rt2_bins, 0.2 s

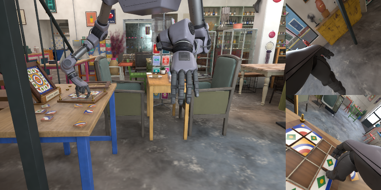R 97 -506 818, 5 -8 -100, -51 85 -10, 46, tips 15 16 124, 23 77 125, 5 78 125, -12 43 56, -28 40 51. L 280 320 1005, 0 0 -100, -86 -50 0, 96, tips 15 12 123, 26 -105 124, 5 -106 125, -16 -106 122, -40 -102 103. Base. Camera 783 589 1162, -75 -61 -27, -63 78 -1

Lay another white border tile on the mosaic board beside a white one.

0 129 130 129 128 128 128 123 128 125 128 129 131 128 128 131 128 128 128 128 128 128 128 128 128 128 128 128 128 0 128 128 128 128 128 128 128 128 128 128 128 128 128 128 128 128 128 128
